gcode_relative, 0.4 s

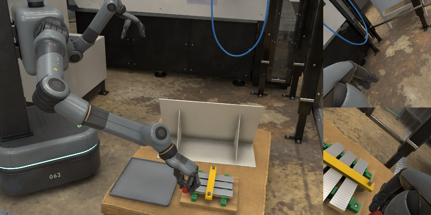R 369 -679 238, 0 0 -100, 69 -72 0, 11, tips 17 33 123, 24 58 124, 6 63 125, -13 41 57. L 553 221 542, 0 0 -100, -100 0 0, 96, tips 17 13 122, 29 -106 123, 6 -107 125, -18 -107 121. Base. Camera -144 -1496 1000, 41 80 -43, 89 -45 1

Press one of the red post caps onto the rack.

T1 G91 G1 X45.8 Y-41.6 Z13.5 A0.1 B0.1 C-4.5 S0.1
T1 M100 (ring) -0.1 0.9 -1.0
